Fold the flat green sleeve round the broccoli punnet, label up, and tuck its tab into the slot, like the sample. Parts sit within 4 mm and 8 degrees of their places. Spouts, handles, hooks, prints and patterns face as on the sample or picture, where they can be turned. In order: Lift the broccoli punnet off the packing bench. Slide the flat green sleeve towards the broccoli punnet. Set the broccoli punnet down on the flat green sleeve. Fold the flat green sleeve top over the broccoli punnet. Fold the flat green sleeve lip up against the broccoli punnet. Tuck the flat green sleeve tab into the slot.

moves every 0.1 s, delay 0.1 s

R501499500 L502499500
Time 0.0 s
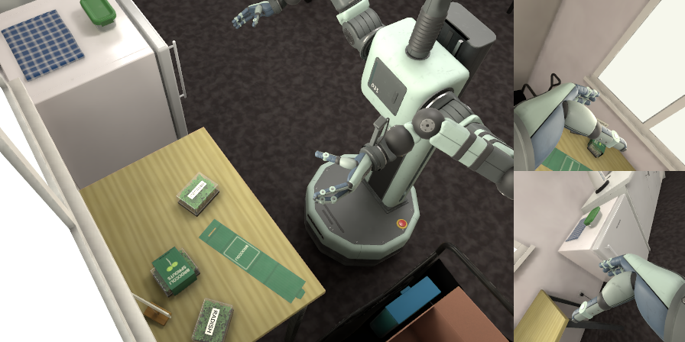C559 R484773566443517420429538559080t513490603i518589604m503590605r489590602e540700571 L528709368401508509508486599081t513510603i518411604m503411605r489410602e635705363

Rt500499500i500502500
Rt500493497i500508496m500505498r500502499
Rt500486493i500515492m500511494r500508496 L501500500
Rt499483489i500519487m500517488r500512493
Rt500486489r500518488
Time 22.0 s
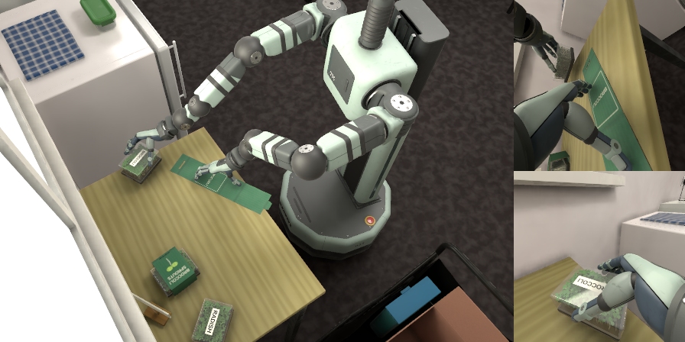C559 R396802445459561432414500551080t513489603i517583606m503583605r489583602e490741497 L464825428491594467597501475081t513531589i518391590m503390591r489389588e529738395

L500505501
L500505503
L498504506
Rt499512503m500494501 L495504512
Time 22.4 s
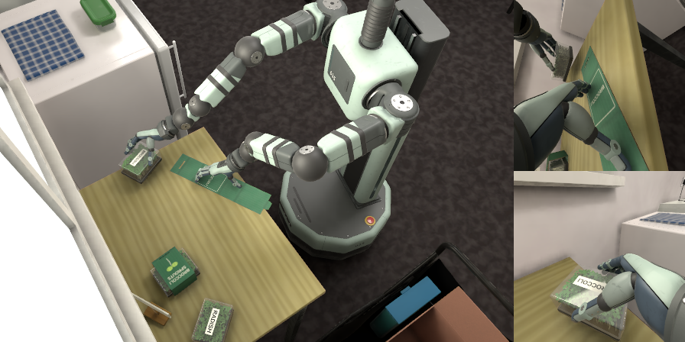C559 R396802445459561432414500552080t513489603i517583606m503583605r489583602e490741497 L464826429491594467597501475081t511531589i516390589m503390591r489389588e528739396

L492504518i503500501
L491503523500501499500t504500500e489509517
L490503526
L490503527t506500500i505501501
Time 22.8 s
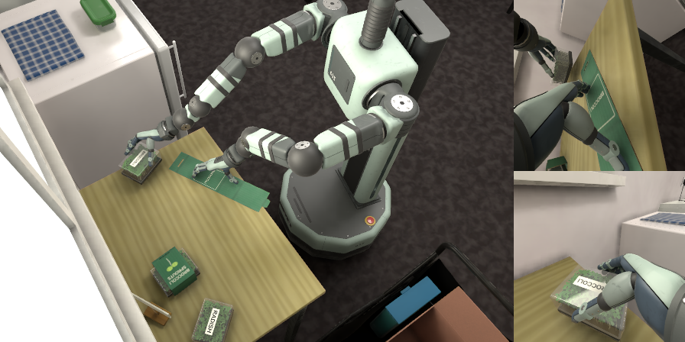C559 R396802445459562433414500551080t513489603i517583606m503583606r489583602e490741497 L460826435491594467597501475081t510531588i515389589m503389590r489389588e524741403

L490503526500501500500i505502502
L491503524t506500501i506502503
L493503522500501499500
L495504517i505503502
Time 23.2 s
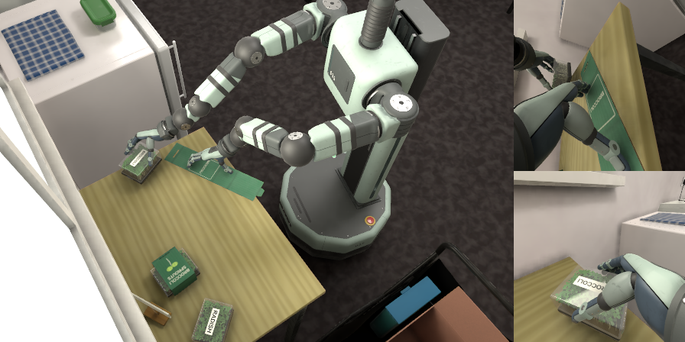C559 R396802445459561433414500552080t513489603i517583606m503583606r489583602e490741497 L455826445490594467597501474081t511531588i517388589m503389590r489389588e521742411

L497504511t506500501
L500504506i505504502
hold
Li504504503
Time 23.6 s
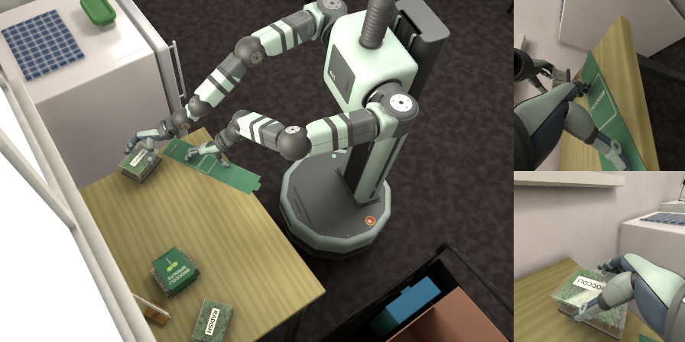C559 R396802445459561432414500552080t513489603i517583606m503583606r489583602e490741497 L453826448490594467596501474081t513532589i518389588m503389590r489389588e520742414

hold
Lt504499501i503505504
L502499502
L503495502
L505495499
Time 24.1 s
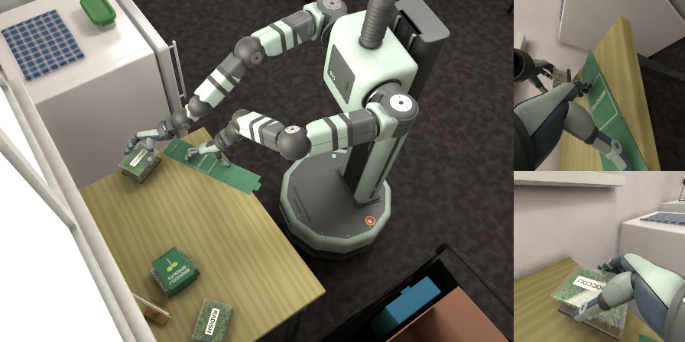C559 R396802445459562433414500552080t513489603i517583606m503583606r489583602e490741497 L453825448491594467596500474081t516531589i520391591m503389590r489389588e520741413

L508497494500499500500t499500500i501503502
L511498489500498500500t497500499
L511500489499498500500t496500499i499500500e504503490
L507503493i498498499
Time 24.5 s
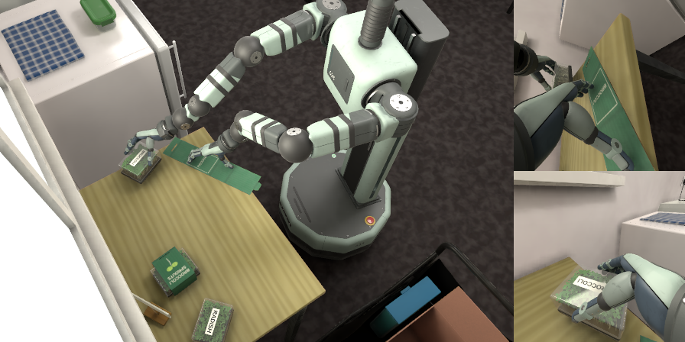C559 R396802445459561432414500552080t513489603i517583606m503583606r489583602e490741497 L457825444491594467597500476081t514531589i521393592m503389590r489389588e521741409

L504505498500499500500i498497498
L502506499i497499499
L500506499
L498505501t501500500i498501500
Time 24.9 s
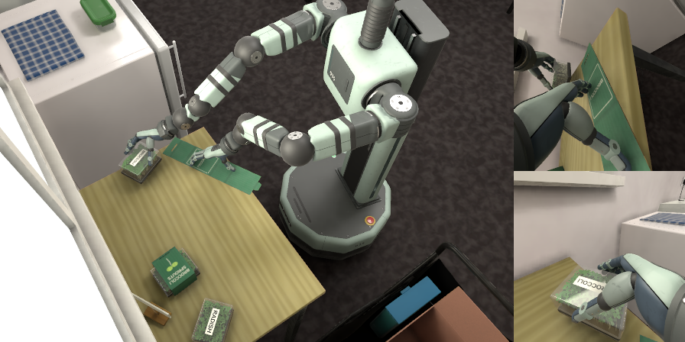C559 R396802445459561432414500552080t513489603i517583606m503583606r489583602e490741497 L458826444491594467597501476081t512531588i518389589m503389590r489389588e522742409

L496504503500501499500
L493504507t502500501i500502501
L491504510500501499500
L492503510500502499500i502501502
